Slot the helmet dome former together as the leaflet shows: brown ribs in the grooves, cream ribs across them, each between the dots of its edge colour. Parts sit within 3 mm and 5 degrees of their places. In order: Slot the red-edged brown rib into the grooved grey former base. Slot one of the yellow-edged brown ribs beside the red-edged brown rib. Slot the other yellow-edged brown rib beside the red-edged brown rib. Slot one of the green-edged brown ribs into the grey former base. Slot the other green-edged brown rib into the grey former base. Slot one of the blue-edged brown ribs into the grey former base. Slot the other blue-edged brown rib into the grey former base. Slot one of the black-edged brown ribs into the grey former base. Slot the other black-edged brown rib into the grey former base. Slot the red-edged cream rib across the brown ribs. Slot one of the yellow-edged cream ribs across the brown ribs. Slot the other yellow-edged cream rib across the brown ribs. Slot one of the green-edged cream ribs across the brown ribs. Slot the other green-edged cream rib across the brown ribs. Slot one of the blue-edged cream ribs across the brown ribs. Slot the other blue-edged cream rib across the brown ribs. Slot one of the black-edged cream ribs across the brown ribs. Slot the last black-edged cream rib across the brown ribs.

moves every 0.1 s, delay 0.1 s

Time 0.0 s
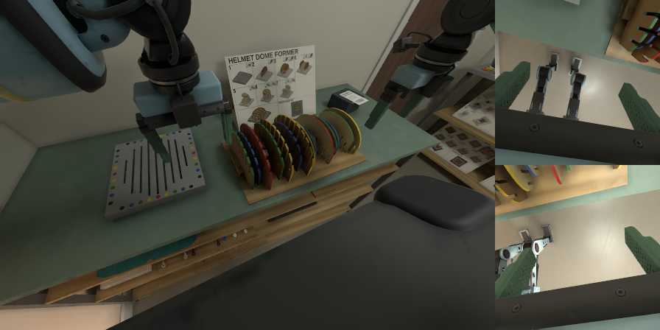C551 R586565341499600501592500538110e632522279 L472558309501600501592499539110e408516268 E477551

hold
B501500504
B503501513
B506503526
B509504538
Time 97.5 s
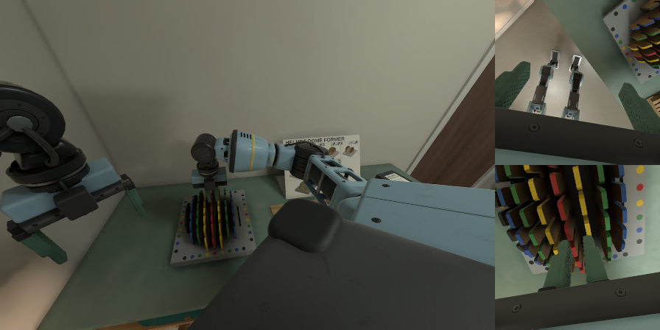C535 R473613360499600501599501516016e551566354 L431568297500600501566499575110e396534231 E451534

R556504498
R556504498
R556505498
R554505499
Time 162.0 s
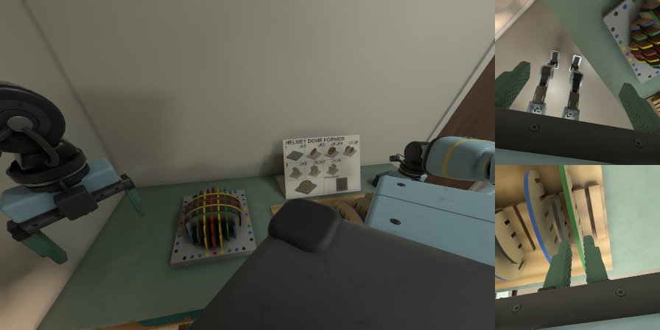C535 R641622370500600500598500517016e622543299 L431568297500600501566499575110e396534231 E451534

R500503499
R500505499
R500508499
R500510500501501500500
R500509500
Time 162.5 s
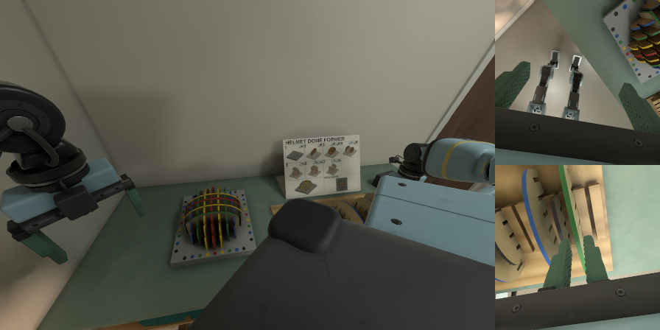C535 R641625369500600500599500517016e622544299 L431568297500600501566499575110e396534231 E451534

R500506500
hold
R500501500
R500500500500500500484
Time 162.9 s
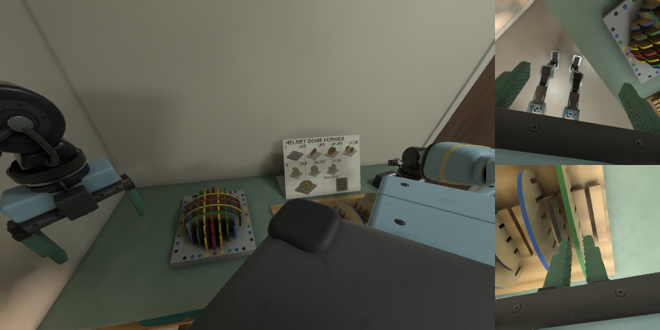C535 R641627369500600501599500516016e622544299 L431568297500600501566499575110e396534231 E451534

hold
hold
hold
R500499500
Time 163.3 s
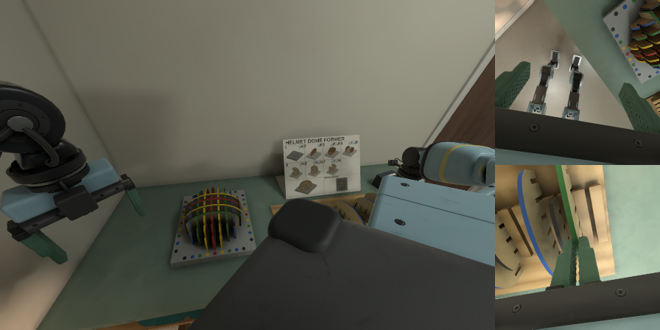C535 R641627369500600501599500516005e622544299 L431568297500600501566499575110e396534231 E451534

R500495500
R500489500
R500478500
R500468500
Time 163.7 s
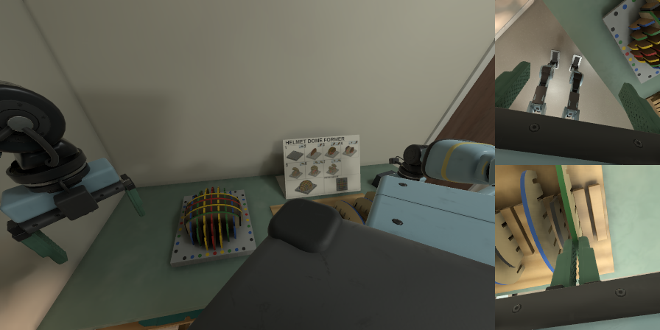C535 R641620369500600501599500516005e622542298 L431568297500600501566499575110e396534231 E451534

R500457500
R500450500
R500448500
R499451500
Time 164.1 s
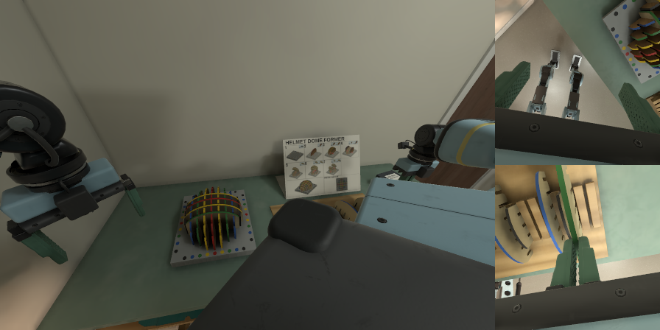C535 R641599369500600501599500517005e622534295 L431568297500600501566499575110e396534231 E451534

R494460499
R488469498
R479478497500499500500
R471487496500498501500
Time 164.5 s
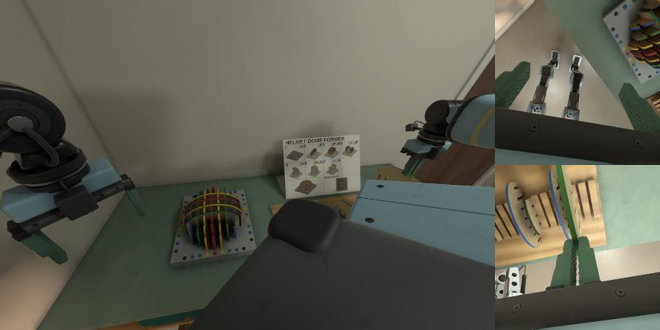C535 R636588368500600501599499517005e621528292 L431568297500600501566499575110e396534231 E451534

R461494494499496501500
R453499493500493501500
R447500492500489500500
R445500492500487500500e500499496
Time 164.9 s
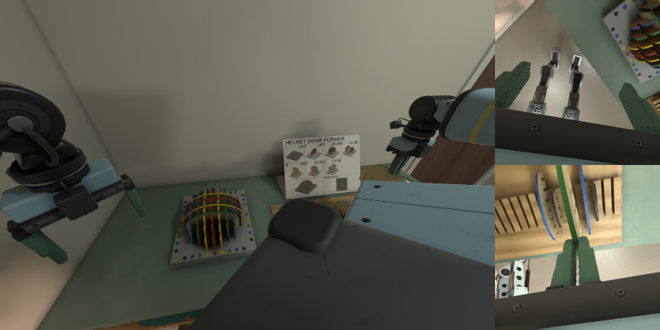C535 R617586366500600501596499527005e621524288 L431568297500600501566499575110e396534231 E451534

R444500492500485501500
R445500492500484501500
R445500492499484501500
R444501492499484501500
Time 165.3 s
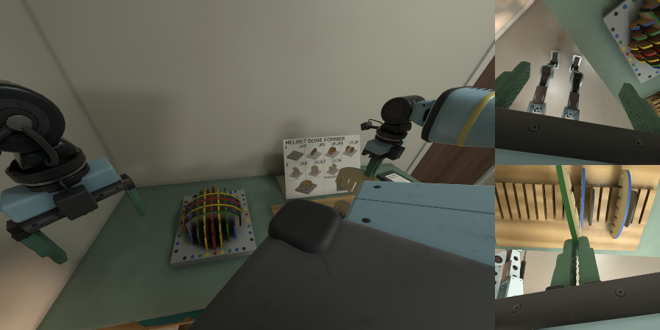C535 R593586362500600501588499548005e620524289 L431568297500600501566499575110e396534231 E451534

R444501492500484501500
R444500492500484501500
R445500492500484500500e494507526
R445500492500484500500
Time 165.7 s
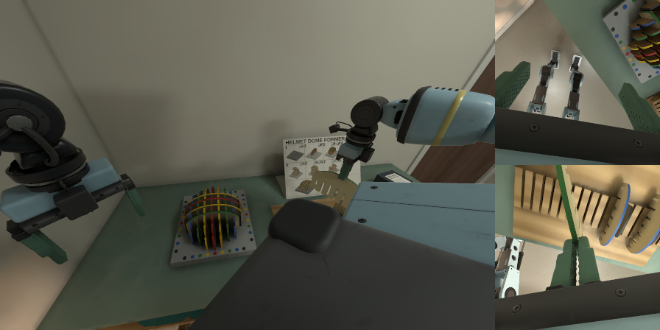C535 R567586358500600501572499570005e618525298 L431568297500600501566499575110e396534231 E451534

R445500492500484501500
R445500492499484501500
R445500492500484500500
R445500492500484500500
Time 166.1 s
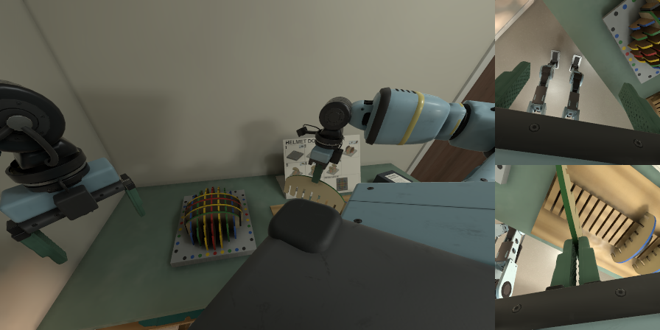C535 R543586355500600501553499585005e612530315 L431568297500600501566499575110e396534231 E451534

R444500492500484501500
R444500493500484501500
R446501497500484500500
R447501503500484500500
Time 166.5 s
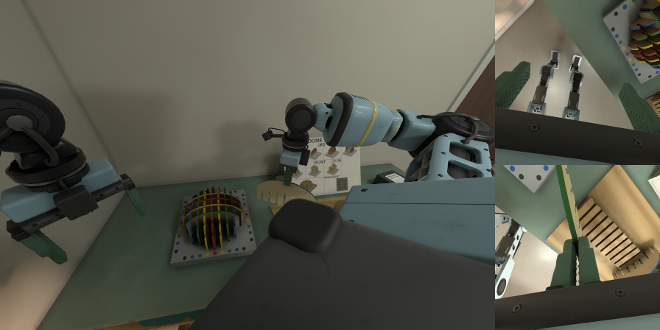C535 R519586352499600500531500595005e597543336 L431568297500600501566499575110e396534231 E451534

R448501511500484500500e444541539
R450500518500485500500
R450499522500485500500e442522525
R450501524500484500500e447509519
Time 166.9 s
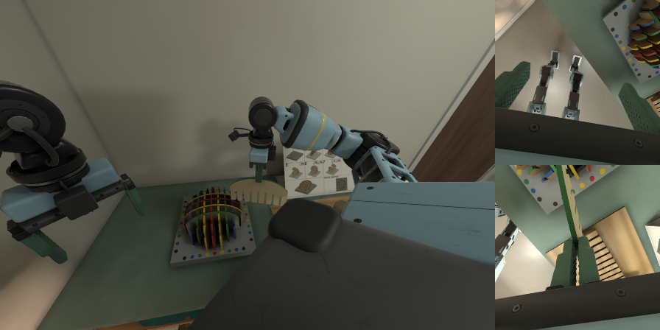C535 R500586359500600499512501599005e572558350 L431568298500600501566499575110e396534231 E451534

R450501525501484501500e451497515
R451500526501485501500e455488511
R451501526501488501500e454487508
R452499526501491501500e454484505
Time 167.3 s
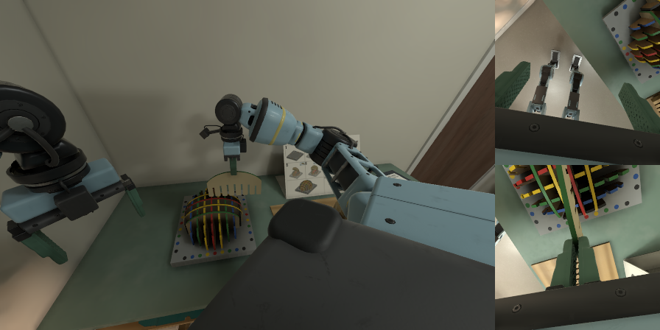C535 R479586370500600500490500600005e551555355 L431568297500600501566499575110e396534231 E451534

R456501524501494500500e456488502
R461502522e458494500
R469505517501499501500e468498498
R478509513
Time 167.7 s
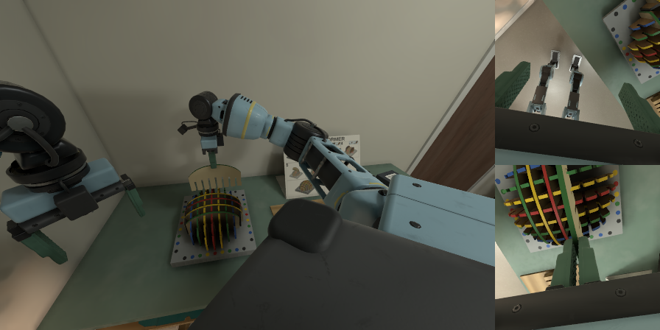C535 R462587378500600500484500599005e534552355 L431568297500600501566499575110e397534231 E451534

R489510508
R496510503
hold
hold
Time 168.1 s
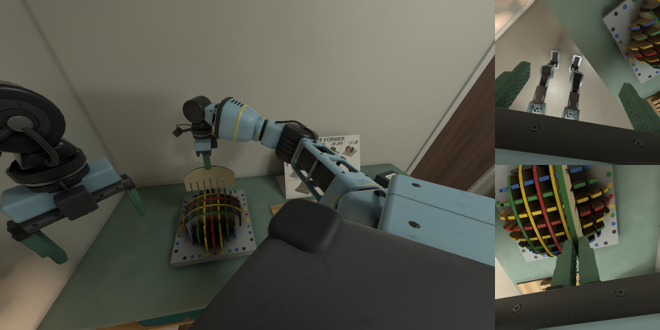C535 R459590380499600500484500599005e530553355 L431568297500600501566499575110e396534231 E451534

hold
R500503501
R500507501
R500508501
R500508501
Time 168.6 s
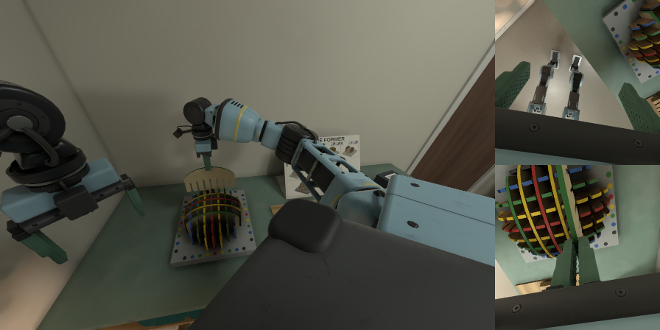C535 R459593380499600500485500599005e530554355 L431568297500600501566499575110e396534231 E451534

R500513500
R501519500
R501523500
R500526500
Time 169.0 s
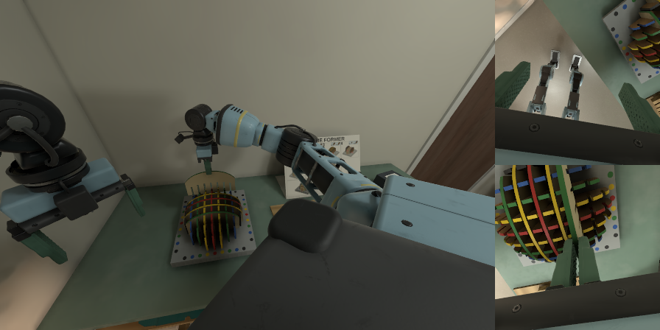C535 R459599381499600500485500599005e531557355 L431568297500600501566499575110e396534231 E451534

R500528500
R500527500
R500525500
R500522499
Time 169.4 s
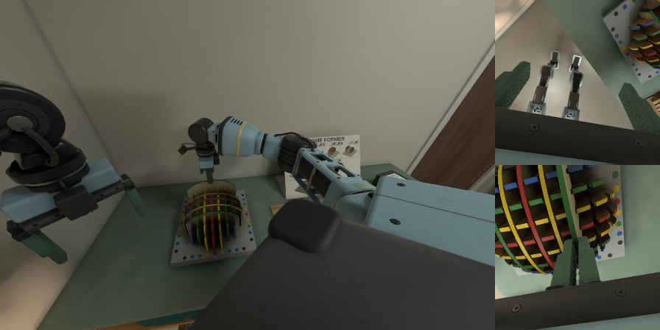C535 R459612381499600500485500599005e532562354 L431568297500600501566499575110e396534231 E451534

R500516499
R500510500
R500506500
R500504500
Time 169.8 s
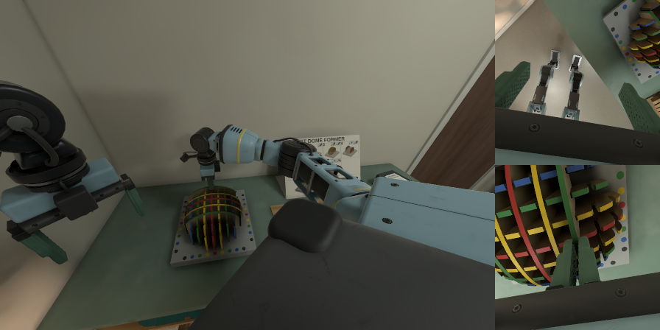C535 R459617381499600500485500599005e532565354 L431568297500600501566499575110e396534231 E451534

R500503500
hold
hold
hold
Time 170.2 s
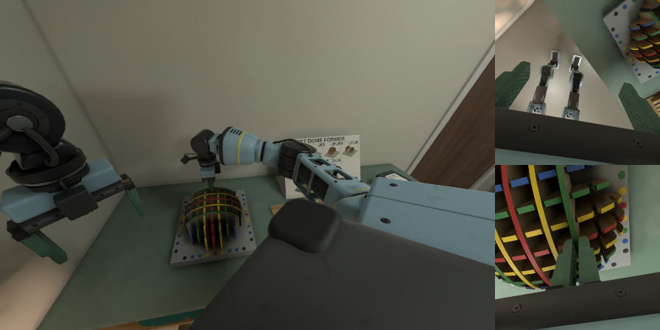C535 R459618381499600500485500599005e532565354 L431568297500600501566499575110e396534231 E451534

R500500500500500500510
R500500500500500500508
hold
hold
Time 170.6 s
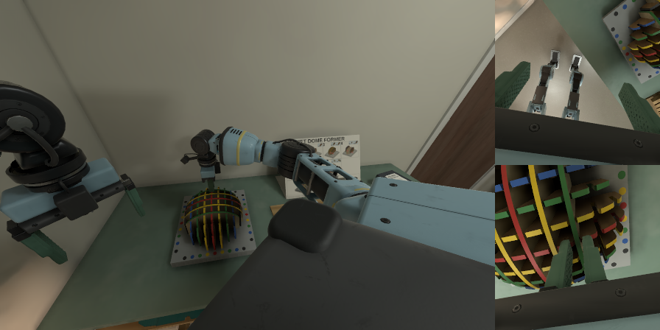C535 R459618381499600500485500599013e532565354 L431568297500600501566499575110e396534231 E451534

R500497500
R500493500
R502486500e503491502
R507480499e507488503
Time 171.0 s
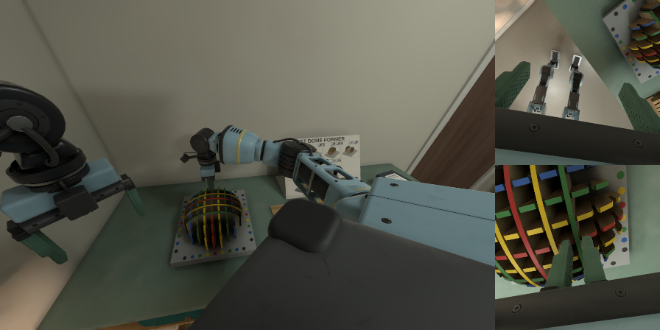C535 R459615380499600500485500599013e532563354 L431568297500600501566499575110e396534231 E451534

R515480498500501500503
R525486497
R535494496499503500500
R544500495499506500500
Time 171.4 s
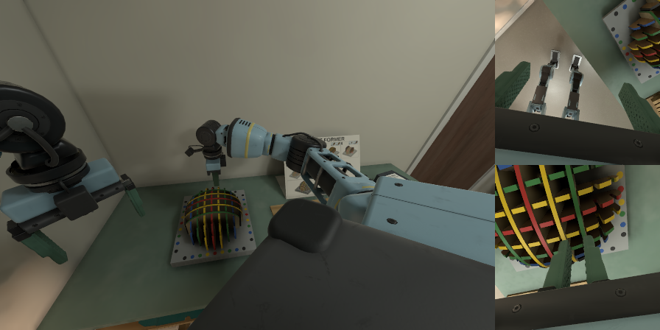C535 R469609379499600500487500599016e543561355 L431568297500600501566499575110e396534231 E451534

R550504493500511499500
R552505493500515499500
R552505493499517500500
R551505494499519500500
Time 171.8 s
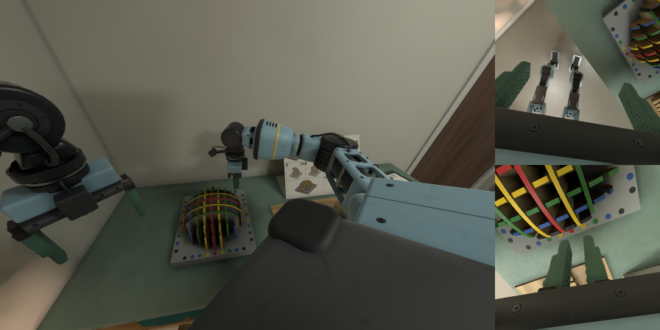C535 R491611377499600500507500600016e565560352 L431568297500600501566499575110e396534231 E451534

R551505494500520500500
R551505493500519500500
R551505493499519500500
R551505494499519500500
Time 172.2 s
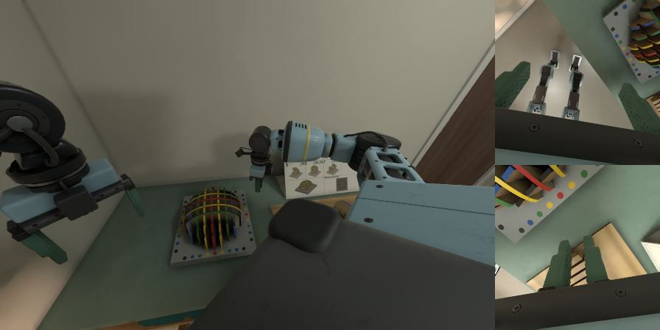C535 R513613374499600501535500594016e585554344 L431568297500600501566499575110e396534231 E451534

R550505494500519500500
R550505493500519499500
R550505493499519499500e532481472
R550505494499519500500e530482470
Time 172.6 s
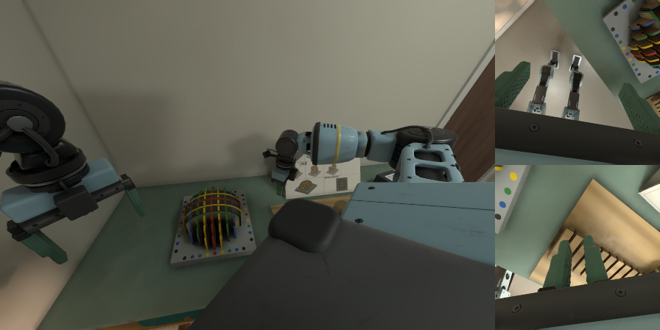C535 R534615371500600500560500580016e600545333 L431568297500600501566499575110e396534231 E451534

R550504494500519500500e528482468
R551504494500519500500
R551505493500519500500
R551505494500519500500
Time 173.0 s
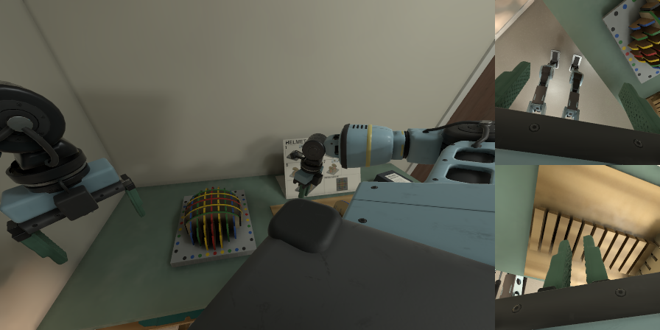C535 R556617368500600500580500560016e611537319 L431568297500600501566499575110e396534231 E451534

R551505493500519500500
R551505494500519500500e514489471
R551505494500519500500e512492473
R551505494500518499500e510493475
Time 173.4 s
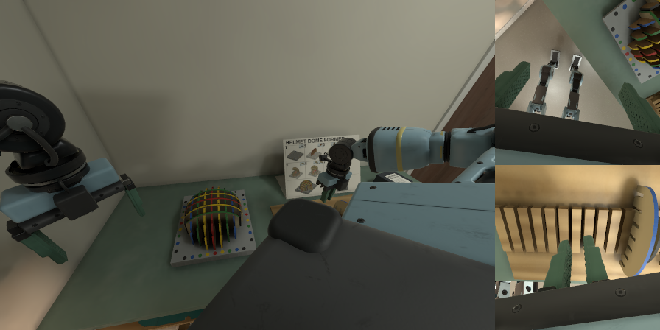C535 R578619366499600500594501535016e617532307 L431568297500600501566499575110e396534231 E451534

R549505493500515499500
R545505494500511500500
R539506495500507500500
R530507497
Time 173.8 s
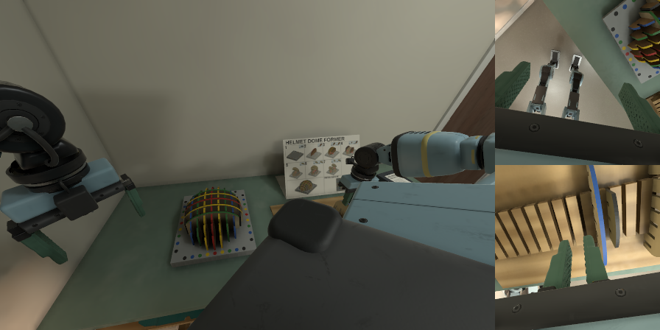C535 R597622363500600500598500518016e620530298 L431568297500600501566499575110e396534231 E451534

R520508498500501500500
R509509499
R503507500
hold
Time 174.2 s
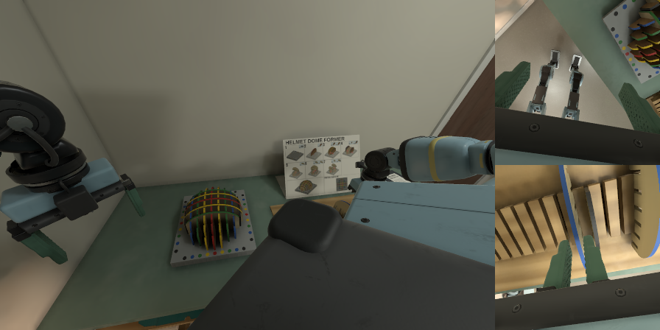C535 R603625362499600500599501517016e620531298 L431568297500600501566499575110e396534231 E451534

hold
hold
R500502500
R499505500
R499509500500500499500
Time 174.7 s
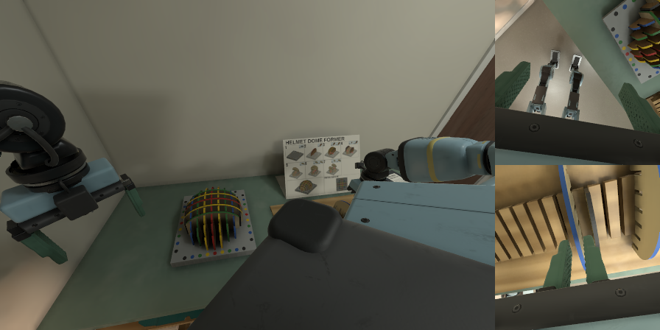C535 R603626363500600500599500517016e620531298 L431568297500600501566499575110e396534231 E451534

R499511500
R500509500
R500505500
R500502500
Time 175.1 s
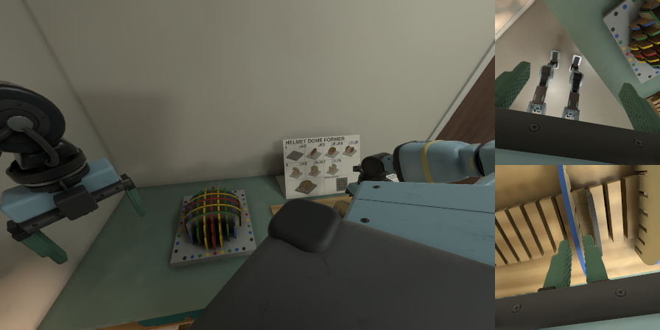C535 R602630363500600500599499517016e619532300 L431568297500600501566499575110e396534231 E451534

R500501500
R500500500500500500484
R500500500
hold
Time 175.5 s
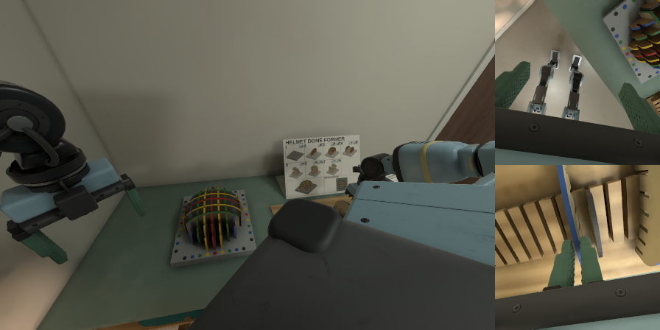C535 R602630363500600500599500517006e619532300 L431568297500600501566499575110e396534231 E451534

hold
R500499500
R500495500
R500489500e502499493
R500478500
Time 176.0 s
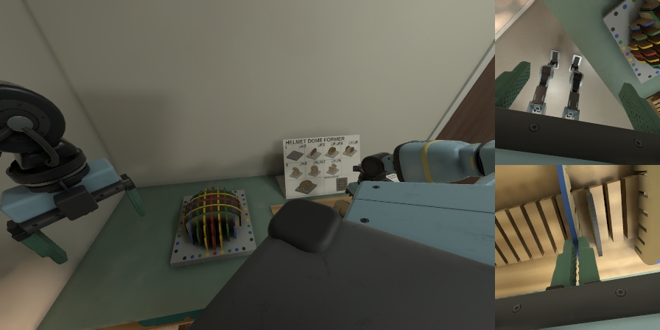C535 R602628362501600500599499517005e620532299 L431568297500600501566499575110e396534231 E451534

R500467500
R500456500
R500450500
R500449500e501488485
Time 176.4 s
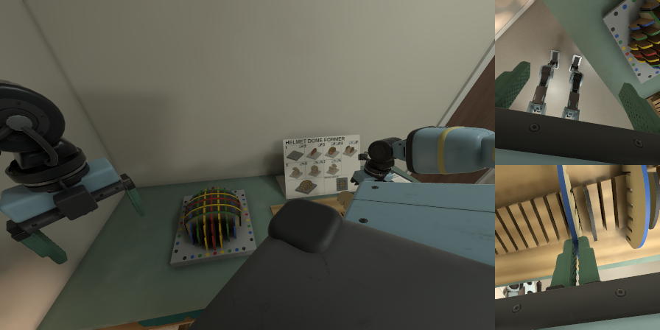C535 R603610362501600501599499517005e620526293 L431568297500600501566499575110e396534231 E451534

R499453500
R494460500
R488469499
R478479498500498500500
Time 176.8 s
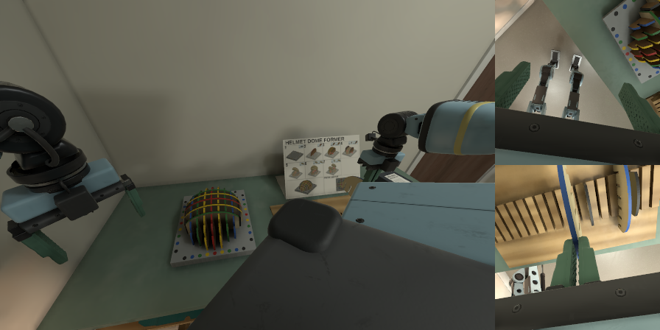C535 R599592362501600500599499517005e619521289 L431568298500600501566499575110e396534231 E451534

R470487496500496500500
R461494494500492501500
R454498494500488501500
R451500494500484500500
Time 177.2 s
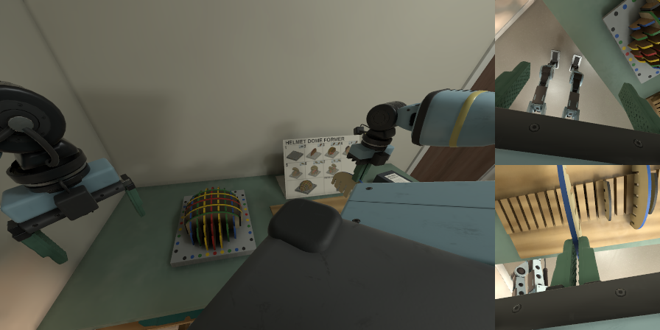C535 R581589360500600501595499531005e618520292 L431568298500600501566499575110e396534231 E451534

R451501493499481500500
R452500493499480501500e495509523
R452500494500480501500e494511526
R452500494500481500500e492511530
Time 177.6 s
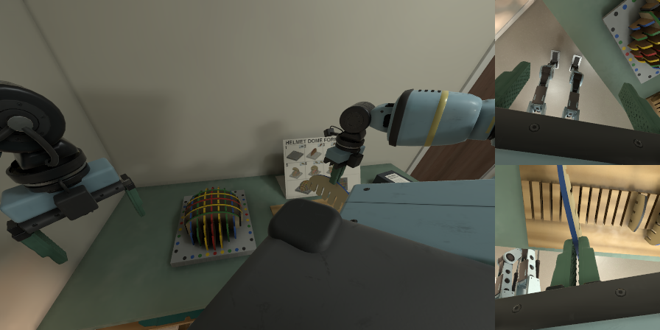C535 R563589357500600500584500554005e616522302 L431568297500600501566499575110e396534231 E451534

R452500493500481500500
R452501493500481500500
R451500494500481501500
R452500493500480501500
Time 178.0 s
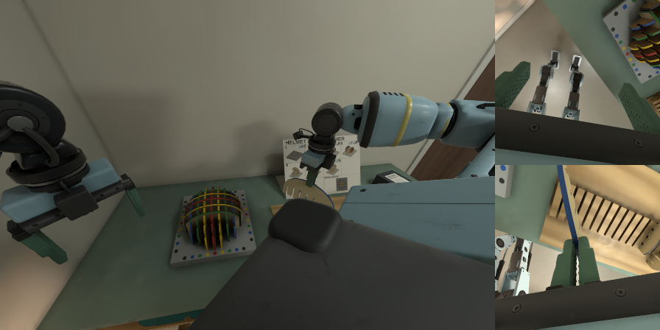C535 R540589354500600501563499578005e610528317 L431568297500600501566499575110e396534231 E451534

R452500493500480500500
R452501493499480500500
R451501494500481500500
R451500494500481500500
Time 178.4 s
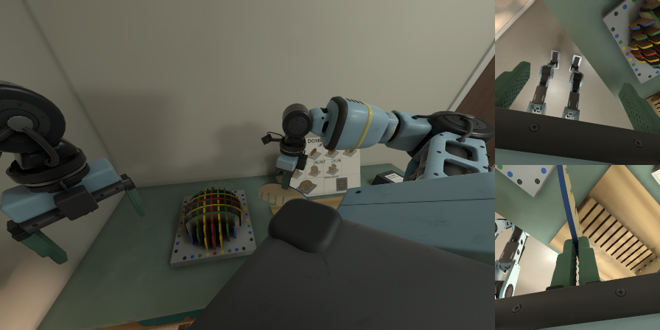C535 R519589351500600501537499593005e597543336 L431568297500600501566499575110e396534231 E451534

R451500493500481500500
R452500493500480501500e447539529
R452500493500480501500e446526523
R451500493500481500500e447512520
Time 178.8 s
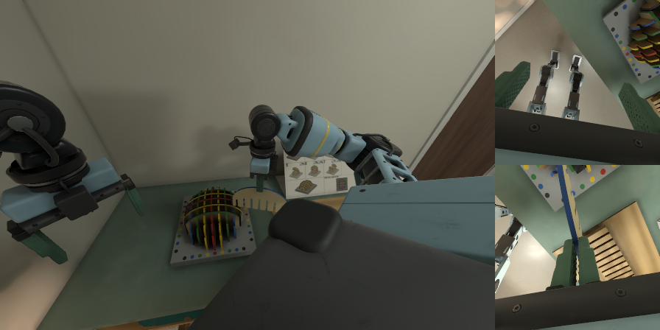C535 R501589349499600500512500599005e574560349 L431568297500600501566499575110e396534231 E451534

R450501493500481500500e449501516
R449501493500483500500e451493513
R448500493500487501500e451488509
R452503493500492501500e456487506
